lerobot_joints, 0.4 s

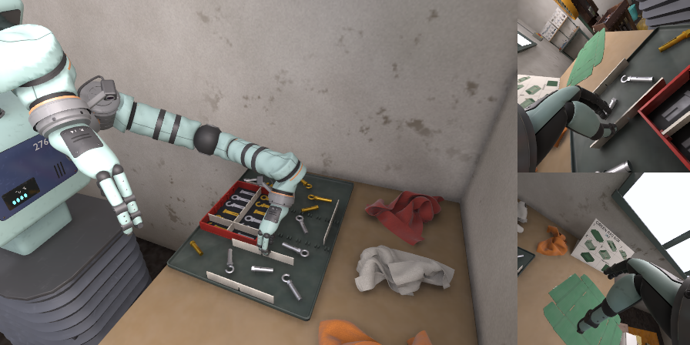R joints 140 57 -97 115 -119 109 -107, 437 -99 1183, 0 0 -100, 89 -45 0, 81, tips 13 -10 103, 18 89 104, 3 90 105. L joints 56 39 -36 66 122 -98 -42, 551 181 851, -1 0 -100, 9 100 0, 18, tips 13 -24 105, 20 -54 105, 6 -54 105. Torso joints 243. Camera 734 -326 1439, -30 77 -56, 94 34 -4
{"right_j1.pos": 139.7, "right_j2.pos": 57.2, "right_j3.pos": -96.5, "right_j4.pos": 115.3, "right_j5.pos": -118.5, "right_j6.pos": 108.7, "right_j7.pos": -106.9, "right_grip.pos": 100, "right_thumb_x.pos": 12.6, "right_thumb_y.pos": -10.3, "right_thumb_z.pos": 103.3, "right_index_x.pos": 17.8, "right_index_y.pos": 89.0, "right_index_z.pos": 104.3, "right_middle_x.pos": 3.4, "right_middle_y.pos": 89.6, "right_middle_z.pos": 105.3, "left_j1.pos": 56.1, "left_j2.pos": 39.3, "left_j3.pos": -36.0, "left_j4.pos": 65.7, "left_j5.pos": 122.1, "left_j6.pos": -98.3, "left_j7.pos": -42.4, "left_grip.pos": 22, "left_thumb_x.pos": 12.7, "left_thumb_y.pos": -23.9, "left_thumb_z.pos": 104.7, "left_index_x.pos": 20.0, "left_index_y.pos": -54.4, "left_index_z.pos": 105.3, "left_middle_x.pos": 5.7, "left_middle_y.pos": -54.3, "left_middle_z.pos": 105.0, "t1.pos": 242.8}

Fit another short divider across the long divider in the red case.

{"right_j1.pos": 139.7, "right_j2.pos": 57.2, "right_j3.pos": -96.5, "right_j4.pos": 115.2, "right_j5.pos": -118.5, "right_j6.pos": 108.6, "right_j7.pos": -106.9, "right_grip.pos": 100, "right_thumb_x.pos": 12.6, "right_thumb_y.pos": -10.3, "right_thumb_z.pos": 103.3, "right_index_x.pos": 17.8, "right_index_y.pos": 89.0, "right_index_z.pos": 104.3, "right_middle_x.pos": 3.4, "right_middle_y.pos": 89.6, "right_middle_z.pos": 105.3, "left_j1.pos": 55.7, "left_j2.pos": 38.7, "left_j3.pos": -35.9, "left_j4.pos": 65.1, "left_j5.pos": 120.9, "left_j6.pos": -97.5, "left_j7.pos": -43.4, "left_grip.pos": 22, "left_thumb_x.pos": 12.7, "left_thumb_y.pos": -24.3, "left_thumb_z.pos": 104.6, "left_index_x.pos": 20.0, "left_index_y.pos": -54.2, "left_index_z.pos": 105.5, "left_middle_x.pos": 5.3, "left_middle_y.pos": -54.2, "left_middle_z.pos": 105.1, "t1.pos": 242.8}
